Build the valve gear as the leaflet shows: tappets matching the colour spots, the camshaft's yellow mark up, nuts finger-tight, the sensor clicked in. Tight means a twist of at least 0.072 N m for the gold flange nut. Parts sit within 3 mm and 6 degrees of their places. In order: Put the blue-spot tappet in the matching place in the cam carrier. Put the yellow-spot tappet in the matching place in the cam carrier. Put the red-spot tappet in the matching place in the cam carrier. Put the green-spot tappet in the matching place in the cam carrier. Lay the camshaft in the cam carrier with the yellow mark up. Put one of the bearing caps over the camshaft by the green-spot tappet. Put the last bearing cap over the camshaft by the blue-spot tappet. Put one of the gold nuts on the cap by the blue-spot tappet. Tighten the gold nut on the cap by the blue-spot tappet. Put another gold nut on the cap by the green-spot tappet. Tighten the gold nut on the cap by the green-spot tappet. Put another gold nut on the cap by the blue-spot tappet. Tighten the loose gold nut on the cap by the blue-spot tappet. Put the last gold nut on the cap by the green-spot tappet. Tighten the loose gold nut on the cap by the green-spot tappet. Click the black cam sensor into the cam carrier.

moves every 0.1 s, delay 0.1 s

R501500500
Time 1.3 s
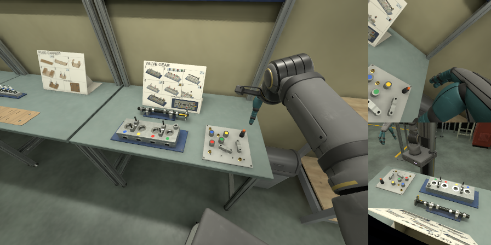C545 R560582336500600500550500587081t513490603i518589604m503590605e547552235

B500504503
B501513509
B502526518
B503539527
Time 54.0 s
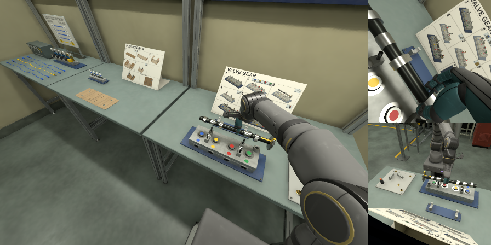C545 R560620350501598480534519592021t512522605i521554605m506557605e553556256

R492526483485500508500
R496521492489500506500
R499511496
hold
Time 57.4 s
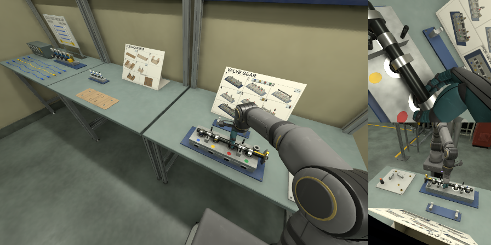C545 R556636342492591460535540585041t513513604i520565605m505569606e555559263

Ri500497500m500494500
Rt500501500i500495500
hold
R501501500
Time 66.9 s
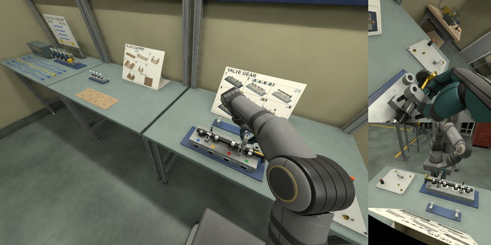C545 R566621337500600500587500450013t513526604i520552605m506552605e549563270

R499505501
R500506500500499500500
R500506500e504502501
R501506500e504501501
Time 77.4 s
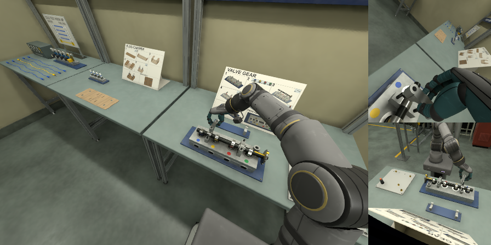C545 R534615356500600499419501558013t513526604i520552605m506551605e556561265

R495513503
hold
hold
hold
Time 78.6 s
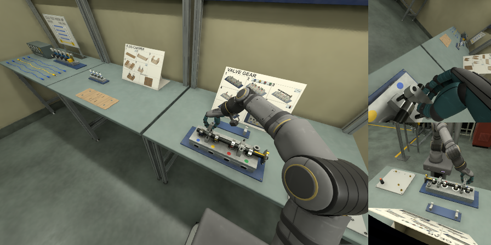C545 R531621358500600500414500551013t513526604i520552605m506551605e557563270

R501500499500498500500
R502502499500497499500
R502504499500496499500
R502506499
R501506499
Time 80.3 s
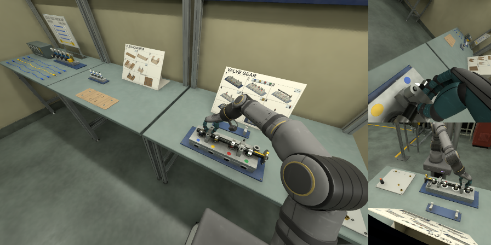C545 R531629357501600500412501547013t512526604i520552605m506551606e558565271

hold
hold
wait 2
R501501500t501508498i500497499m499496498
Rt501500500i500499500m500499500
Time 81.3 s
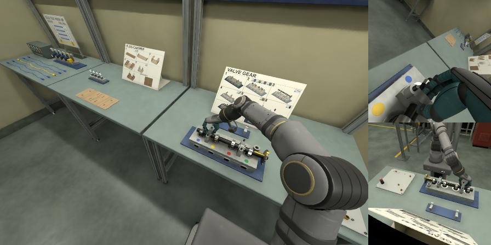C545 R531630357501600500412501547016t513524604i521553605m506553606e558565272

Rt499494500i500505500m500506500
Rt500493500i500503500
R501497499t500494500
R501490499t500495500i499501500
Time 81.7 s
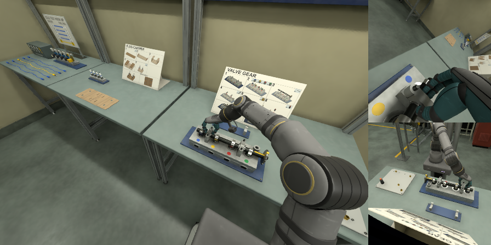C545 R531631357501600500412501547025t512520604i521558605m506558606e558565272

R501482499t500498500
R501476500t500502500m500500499
R501476500
R501483500
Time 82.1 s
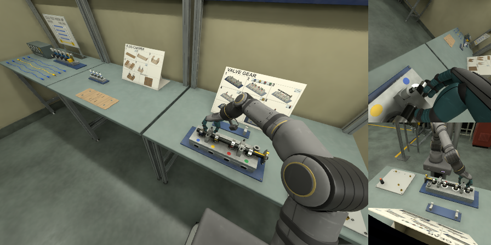C545 R531627357501600500412501547030t512516604i520559605m506560606e558564271

hold
hold
hold
hold
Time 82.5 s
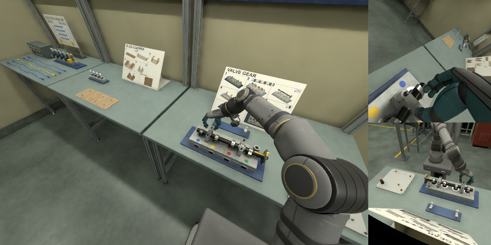C545 R531622357501600500412501547028t513519604i520559605m506560605e557564270

Ri500501500m500499500
Rt500495501i500507502m499494497
Rt500485502i498518502m499483485
Rt500476500i495522500m499478468
Rt500476498i494522497m500486466
Rt500483497i496514497m500494477
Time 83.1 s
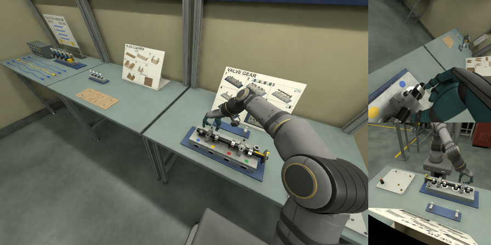C545 R531622357501600500412501547040t513506606i518575607m504543589e557564270

Ri497507498m501498490
Rm501499494
hold
R502496499500501500500t500509501i499496501
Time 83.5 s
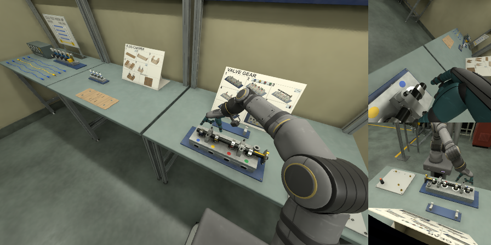C545 R531622357501600500412501547060t512490603i513589604m505536565e557564270

R506487496500504500500t500515501i500490501m500500499
R512480491500509500500t500515501i500489501
R521477484500515501500t500512500i500488500
R529480478500520501500t500513500i500488500
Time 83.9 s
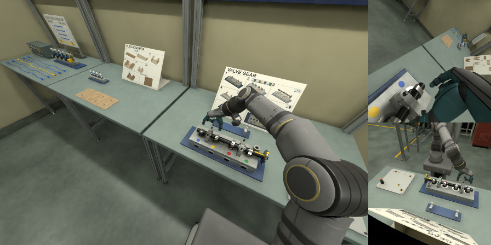C545 R532619356501600500414501550043t513502604i513579605m506536563e557563268

R535485475500524500500t500514500i500488500
R538490473500525500500t500512500i500488500
R539494473500526500500t500502500i500494500
R539497472500525500500t501503499i501495499m500500499
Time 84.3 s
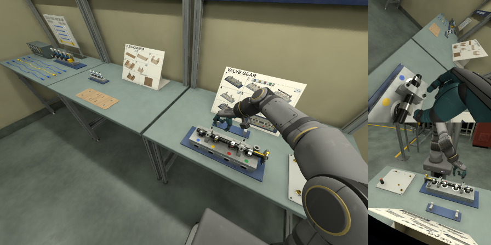C545 R542614349500600500428500570021t513517605i513565605m505536562e555556256

R539499472500525500500t501500500i500497500m499500500
R539501472499525500500t500503500i500496500
R539502472499525500500i500498500
R540504473499526500500t500509498i501491498m500500498
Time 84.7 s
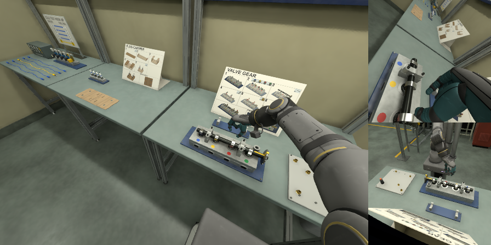C545 R554613340500600501450499587017t513519604i513560605m505536562e550553244

R539505473500526499500t500499500i499500500m501500500
R539506473500526499500t500505499i500495499m501500500
R538507473500525499500t499497501i499503501m500500501
R539507473500525500500t500502500i500498500
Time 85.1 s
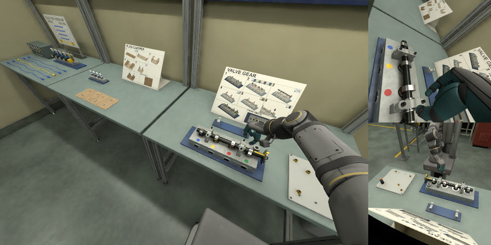C545 R567615331500600500477500597011t513522604i513556605m505536561e546552236

R539508473499525500500t500498501i500502501
R538509473499525500500
R538510473499526500500
R538511473500526500500t500499500
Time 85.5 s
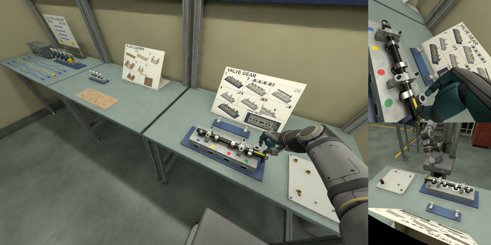C545 R579617322500600500505500600012t513522605i513557605m505536562e542553230

R538512473500526500500
R537513473500525500500e489502500
R537514474500525499500
R537515474499525499500
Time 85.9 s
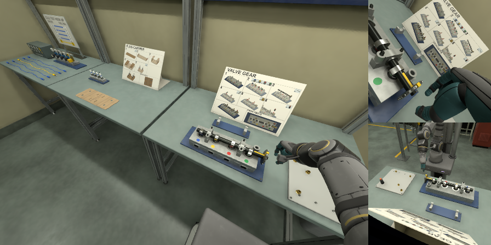C545 R589621315500600500530500595013t513521605i513557605m505536562e539553228

R537516475499526499500
R536518475499525500500
R536519475500526500500
R535521475500525500500
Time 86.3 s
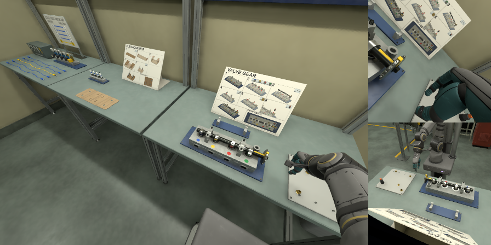C545 R602626305500600500558500581013t513521605i513557605m505536562e537553230

R534524476500526499500
R530528479500525499500
R524531483500523499500
R517529488500518500500
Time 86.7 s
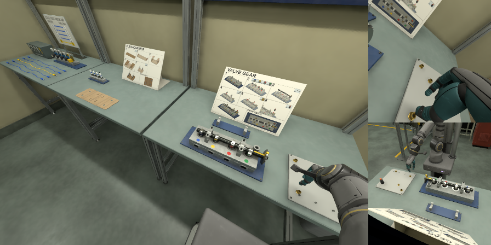C545 R612633298500600500577500564013t513521605i513557605m505536562e539553235

R510520493500512500500
hold
hold
hold
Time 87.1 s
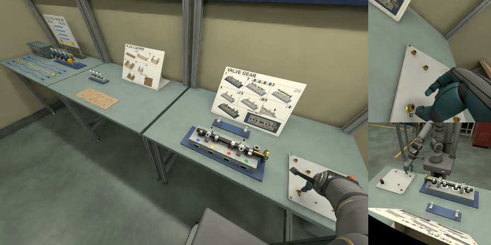C545 R617641294500600500588500548013t513521605i513557605m505536562e543553239

hold
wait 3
R500501501
hold
hold
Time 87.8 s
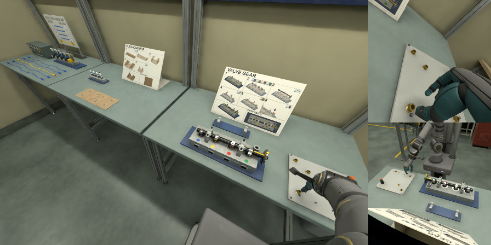C545 R617641294500600500588500547013t513521605i513557605m505536562e543553239

hold
R500511499499500500500
R500521497t500503500i500497500
R500527497t500505500i500495500
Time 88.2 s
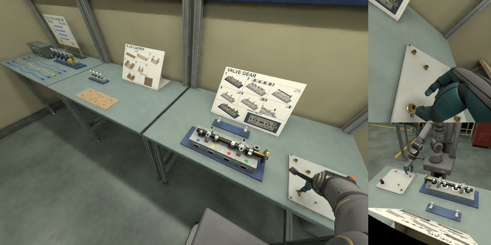C545 R617642294500600500588500547013t513521605i513557605m505536562e543553239

R500525498t500505500i500495500
R500516500t500505500i500494500
Rt500505500i500494500
R500503501t500505500i500494500
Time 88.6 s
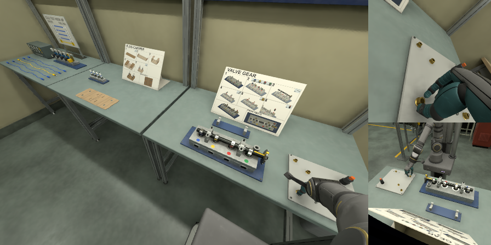C545 R617650293500600499588500547006t513526605i513552606m505536562e548553241

Rt500501499i500497499
Rt501505498i501494497
Rt501509497i502490496m500500498
Rt501512496i502489496m500500497
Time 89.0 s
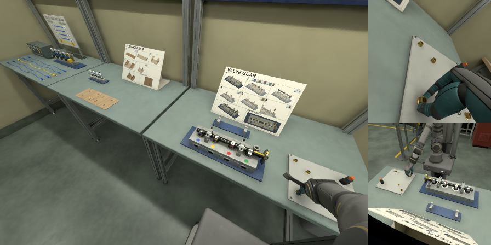C545 R617651294500600500588500547003t512527605i513550606m505536562e549553241

Ri502490497
Rm500500497
Rt501510497
R500494501500499500500m500500497
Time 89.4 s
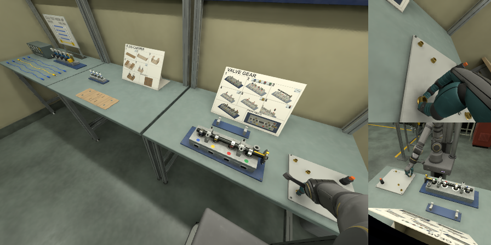C545 R617651293500600500588500548002t513528604i514549605m505536559e549553241

R498484502500497500500
R493472507500491500500
R486463513500484500500t502510497m500500498
R478459519500478501500
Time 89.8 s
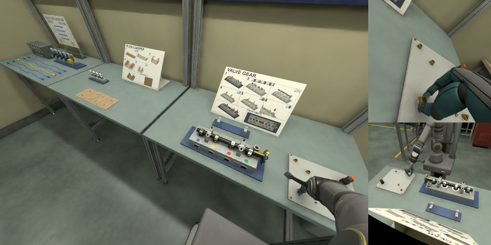C545 R616647294501600499587500550002t512528604i514549606m505536556e546553240

R472460524501475501500
R468463527501474501500m500501498
R466467529500473501500
R465471530500473501500
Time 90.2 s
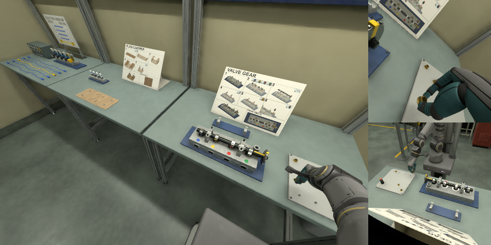C545 R608634300501600500572500570002t513528604i514549606m505537554e539553233

R464474531500473501500
R462476532500474501500
R462478532500474500500
R461479533500474500500
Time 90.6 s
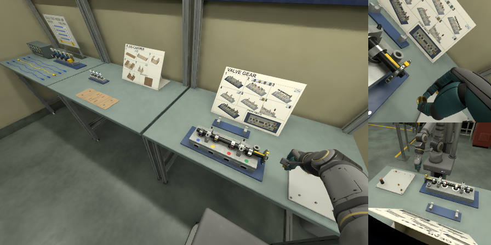C545 R597625310500600499548500588002t513528604i514549606m505538553e538553230

R461481533500474501500
R461483534500474501500
R460484534500474501500
R460486534501474501500
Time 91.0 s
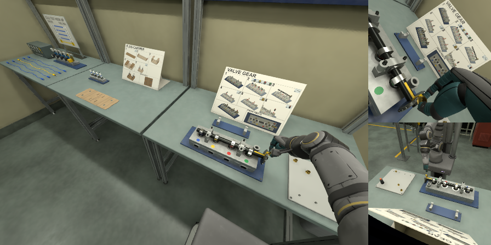C545 R584619321500600499521501598002t513528604i514549606m505538553e541553231

R459487534501474501500
R459489534501474501500
R459490534500475500500
R459492535500475500500
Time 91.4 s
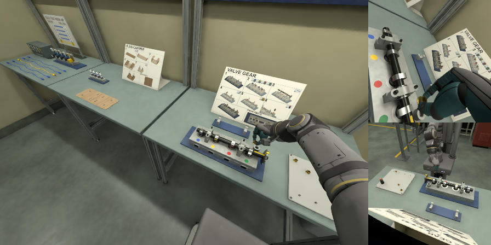C545 R571615332500600499492501600002t513528604i514549606m505538553e546552236

R459493535500475501500
R459496535501474501500
R459498535501474501500
R459501534501474501500
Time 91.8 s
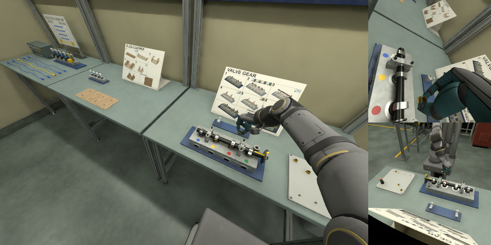C545 R559612342500600499468501595002t513528604i514549606m505538553e551553245

R458504534500474500500
R460510533500474500500
R461516533501475500500e516523546
R467524528501476501500e514525543
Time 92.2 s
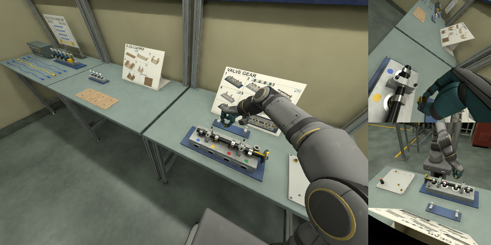C545 R546613353500600499442501582002t513528604i514549606m505538553e556557258

R476530521501478501500
R485528513501484501500
R493519506500490501500
Rt503510497
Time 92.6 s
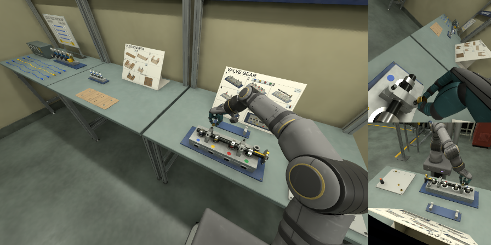C545 R535622362500600499421501562002t513528604i514549606m505538553e560565271

hold
R501500499501500500500
hold
hold
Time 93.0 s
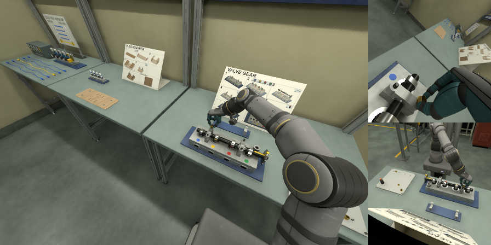C545 R534624363500600499419500559002t515528604i514549606m505538553e561566273

hold
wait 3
Rt500510497
hold
hold
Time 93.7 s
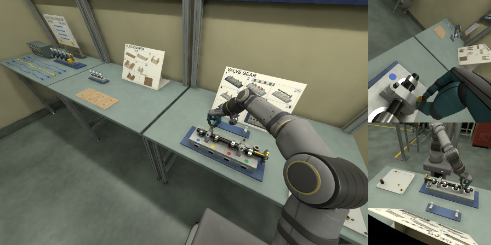C545 R534624363500600500419500559002t515528604i514549606m505538553e560566272

R501499500
R502500502
R503502503
R503504502
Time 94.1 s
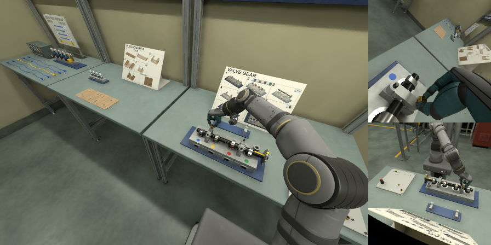C545 R534624363500600500419500559002t514528604i514549606m505538553e561566272

R502506501
R501506500
R501505500
hold
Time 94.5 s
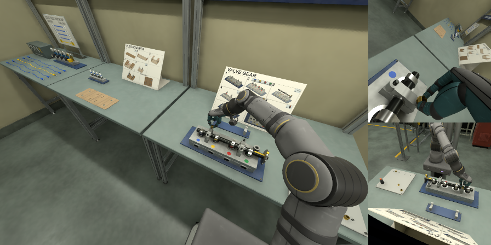C545 R535626364500600500419500559002t514528604i514549606m505538553e561567273

hold
hold
R501500499500508500500t500511496i501487495
R500499498499518500500t500512496
